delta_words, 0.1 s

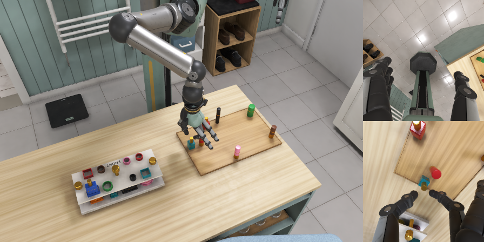R 43 1024 841, 0 100 0, 84 1 -54, 22, tips 0 -21 145, 23 103 129, 0 19 147, -23 103 129. L 458 807 1401, 0 100 0, -24 0 -97, 126, tips 0 76 145, 23 -74 147, 0 -74 147, -23 -74 147. Base. Camera 1122, 0 75 66, 100 0 0

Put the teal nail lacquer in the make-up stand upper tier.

R right 2 down 8 away 1 close 1t500501499i500500500m500500500r500500500 L right 0 tipaway 0 B500500500
